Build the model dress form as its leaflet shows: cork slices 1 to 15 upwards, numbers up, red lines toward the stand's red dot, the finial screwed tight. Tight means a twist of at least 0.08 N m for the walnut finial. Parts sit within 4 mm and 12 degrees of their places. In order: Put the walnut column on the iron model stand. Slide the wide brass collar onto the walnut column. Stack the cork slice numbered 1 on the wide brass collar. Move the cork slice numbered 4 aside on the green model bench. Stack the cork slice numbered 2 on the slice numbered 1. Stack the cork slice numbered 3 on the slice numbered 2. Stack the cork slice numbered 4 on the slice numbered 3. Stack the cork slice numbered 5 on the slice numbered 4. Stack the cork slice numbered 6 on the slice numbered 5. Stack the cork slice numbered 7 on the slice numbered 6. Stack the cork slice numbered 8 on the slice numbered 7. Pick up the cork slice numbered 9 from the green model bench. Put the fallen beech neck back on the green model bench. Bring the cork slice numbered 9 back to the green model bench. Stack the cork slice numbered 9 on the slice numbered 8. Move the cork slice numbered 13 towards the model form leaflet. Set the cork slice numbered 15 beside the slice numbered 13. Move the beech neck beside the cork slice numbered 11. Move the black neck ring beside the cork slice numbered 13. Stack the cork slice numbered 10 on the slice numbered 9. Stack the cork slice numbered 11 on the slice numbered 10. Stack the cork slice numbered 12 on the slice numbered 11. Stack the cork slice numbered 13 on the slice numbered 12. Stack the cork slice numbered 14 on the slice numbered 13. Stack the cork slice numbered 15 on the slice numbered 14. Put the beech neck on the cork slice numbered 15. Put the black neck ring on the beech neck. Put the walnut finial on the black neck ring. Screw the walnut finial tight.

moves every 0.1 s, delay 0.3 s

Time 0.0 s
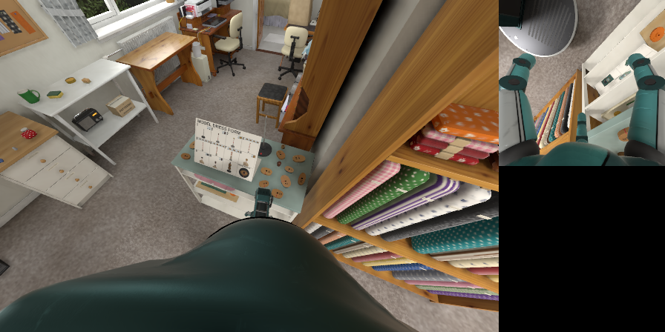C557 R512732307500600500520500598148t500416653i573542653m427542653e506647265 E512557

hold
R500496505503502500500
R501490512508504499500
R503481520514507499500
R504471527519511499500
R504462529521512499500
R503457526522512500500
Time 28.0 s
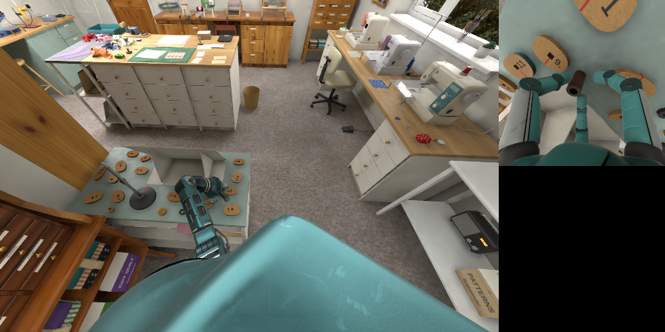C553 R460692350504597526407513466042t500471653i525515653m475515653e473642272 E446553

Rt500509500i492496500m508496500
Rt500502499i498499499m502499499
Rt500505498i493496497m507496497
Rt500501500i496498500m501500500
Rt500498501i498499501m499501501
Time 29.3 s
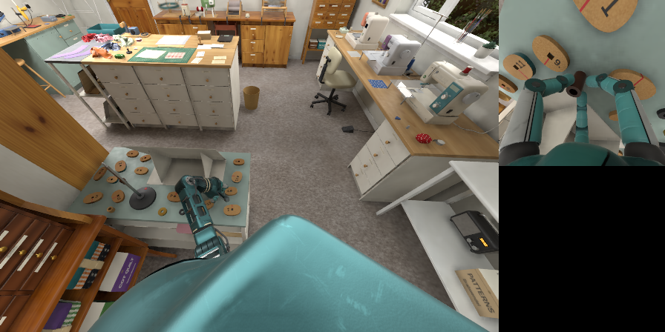C553 R460692350504597526407513466025t500477652i515509651m481511652e473642272 E446553

R500492500
R500487500
R500483500
R500482500
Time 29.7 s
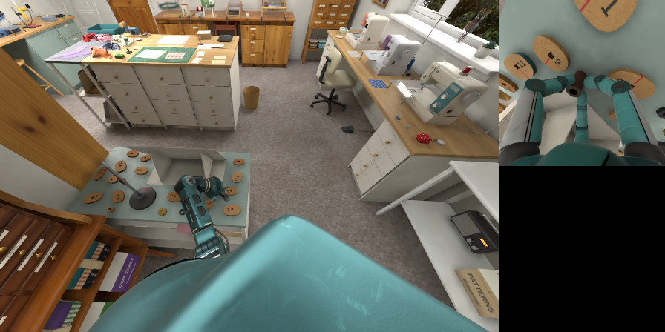C553 R460691350504597526407513466020t500478652i511506650m482510652e473642272 E446553

R500483500
R500487500
R500492500
R500496500
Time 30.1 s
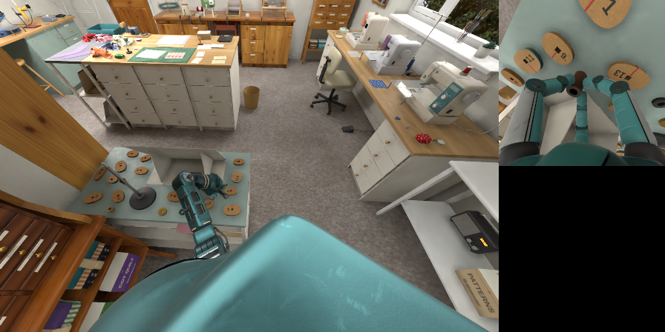C553 R460684350504597526407513466019t500478652i509505650m482510652e472642272 E446553

hold
hold
hold
R489494501498496500500
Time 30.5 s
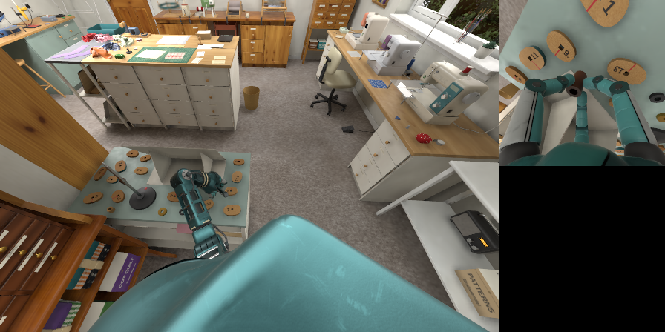C553 R460681350504597526407513466019t500478652i509505650m482510652e472642273 E446553

R476488502496490500500
R462481502495484501500
R452476500494479501500
R449471499493477501500
R450468497494477501500
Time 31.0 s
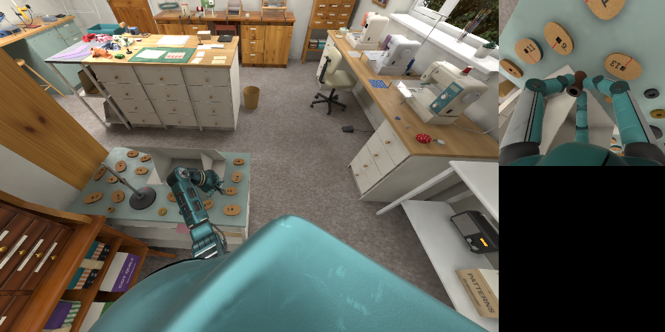C553 R455679351502597523409512459019t500478652i509505650m482510652e470640275 E446553

R452465495495478501500
R453463493497479501500
R455462492498480501500
R457460492499480501500
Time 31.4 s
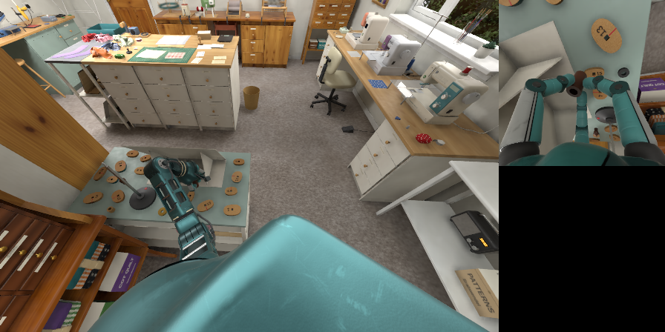C553 R434667350495599514427506432019t500478652i509505650m482510652e460634280 E446553

R458459492500481501500
R458458492501483502500
R458459492503484503500
R458459493504484504500
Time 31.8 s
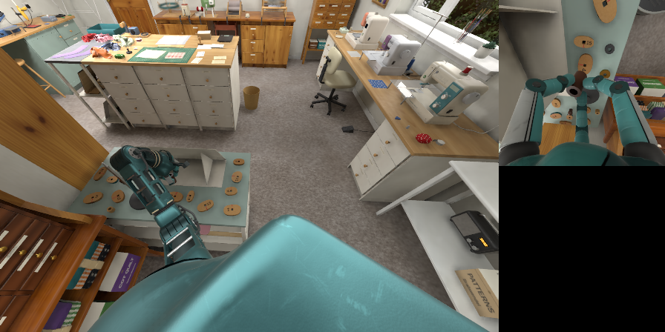C553 R414650347491599508451503413019t500478652i509505650m482510652e450626284 E446553

R456461493504484504500
R454462494505484504500
R453465494506484503500
R453468494505484503500
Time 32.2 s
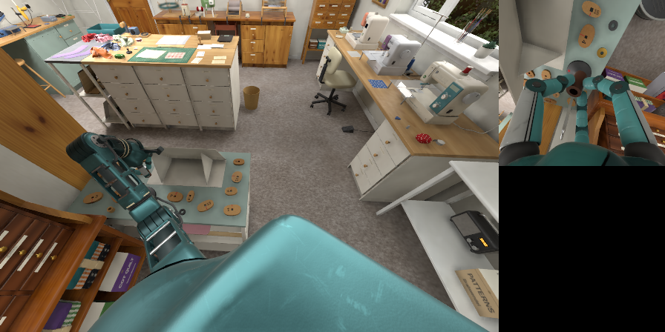C553 R396633343486599509474505404019t500478652i509505650m482510652e439616286 E446553

R459475496504487503500
R468482498504490503500m505496498
R480490501503493502500
R489495503501496502500
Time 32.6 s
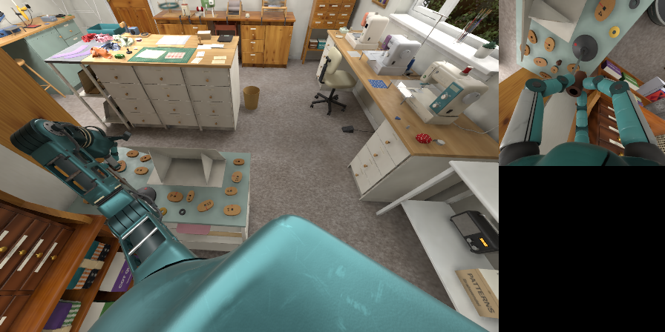C553 R373616341479597512500512401019t500478652i509505650m482510652e427601285 E446553

R496499504
hold
R500500501
hold
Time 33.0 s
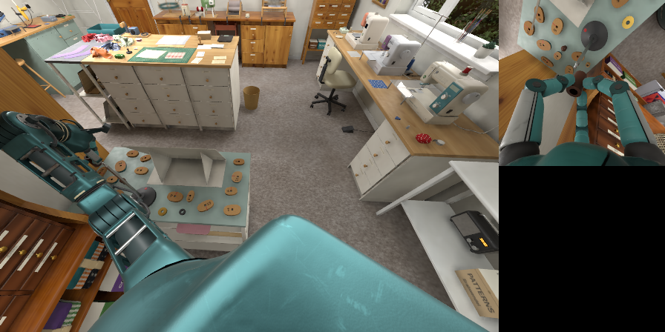C553 R365612341476596513508515402019t500478652i509505650m482510652e425597285 E446553

hold
R500500504
R500501508
R500502510
R500503508
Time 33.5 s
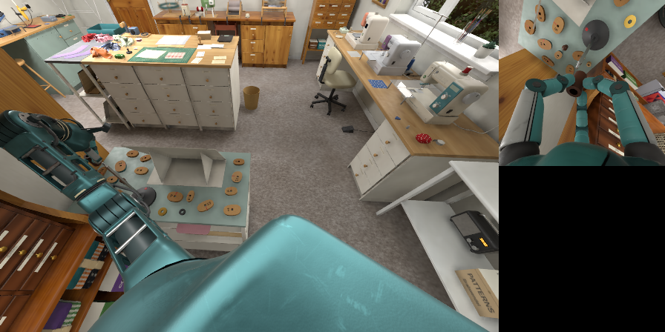C553 R365612341475596513508515402019t500478652i509505650m482510652e425597285 E446553

R500503505
hold
R500503500
R500505500m505496498
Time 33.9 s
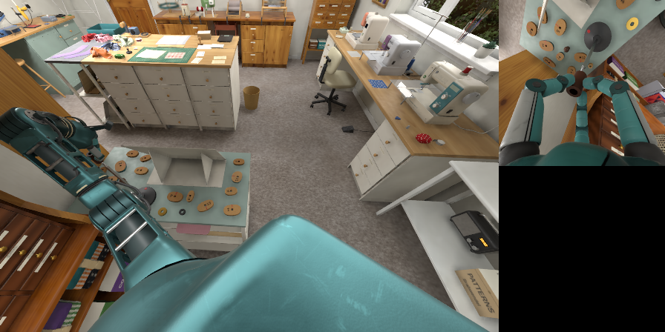C553 R365613345475596513508515402019t500478652i509505650m482510652e426596287 E446553

R500507500
R500508500
R500510500
R500512500
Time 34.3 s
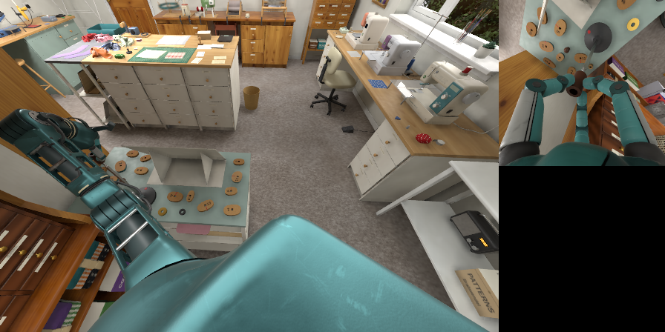C553 R365615345475596513508515402019t500478652i509505650m482510652e426596287 E446553

R500515500
R500518500500499501500
R501525500504499509500m505496498
R502535500507500515500
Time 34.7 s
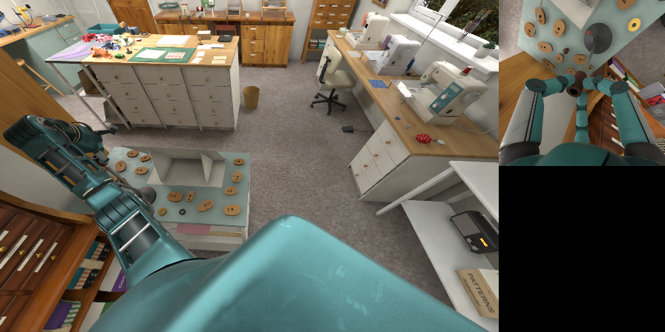C553 R365619345475596513508515402019t500478652i509505650m482510652e427599286 E446553

R502544499505500512500m504496498
R501550499m505496498
R500555500m505496498
R500558500m505496498
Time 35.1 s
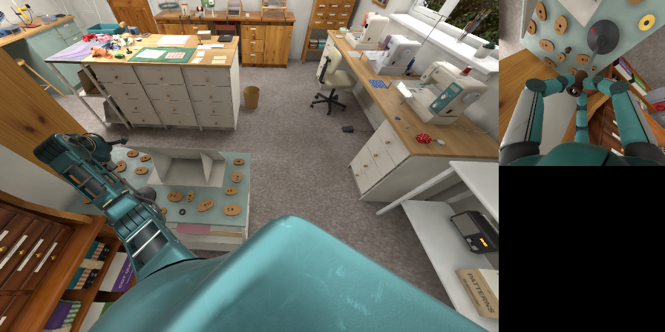C553 R365630346465592517507521402019t500478652i509505650m482510652e433612283 E446553

R500559500m505496498
R500557499t500505498m505496498
R501552499m505496498
R500545500m505496498
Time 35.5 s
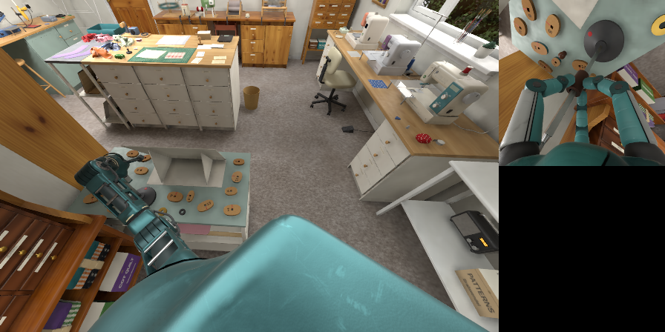C553 R365653346461590519506523403019t500478652i509505650m482510652e440622279 E446553

R500534500m505496498
R500523500m505496498
R500515500m505496498
R500510500m505496497
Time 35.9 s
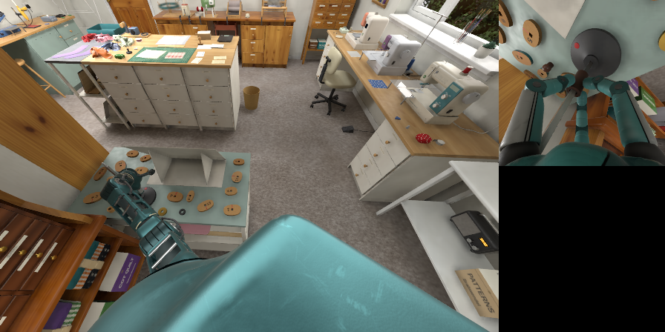C553 R365675345461590518506522403019t500479652i509505650m482510652e441624277 E446553

R500508500m505496497
R500507500m505496498
R500504500m505496498
hold
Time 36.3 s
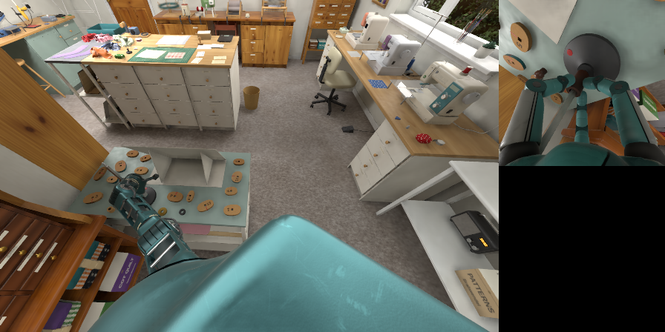C553 R365683345460590519506523403019t500479652i509505650m482510652e440623278 E446553

hold
Rt500504499m504497499
Rt500501500m501499500
Rt500499500m499500500
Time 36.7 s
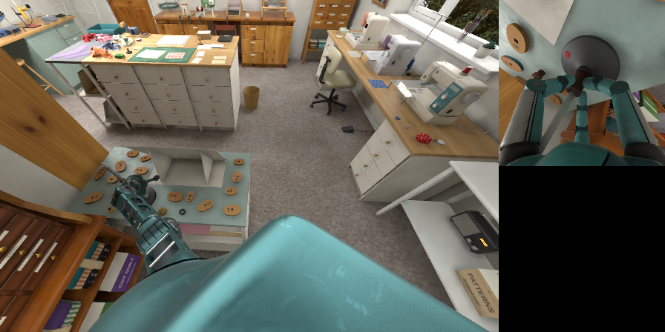C553 R365685345460590519506523403019t500479652i509505650m482510652e440622278 E446553

Ri501501500
Rt500498499i502501500m499501499
Rt500498499i503502500m498501499
Rt500495500i507504501m496503500
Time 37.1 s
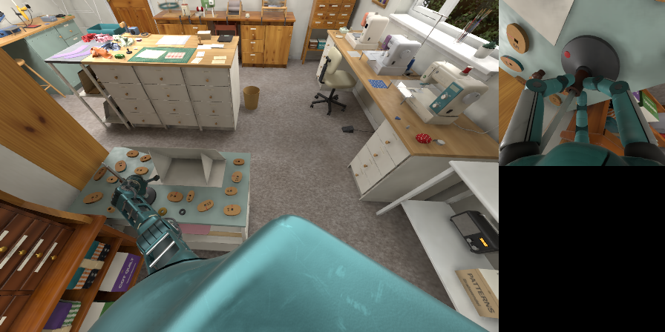C553 R365685345461590519506523403020t500478653i509505650m481511653e440622278 E446553

Ri510506502m497502500
Rt500499500i509505502
Rt500500501i507504502
hold
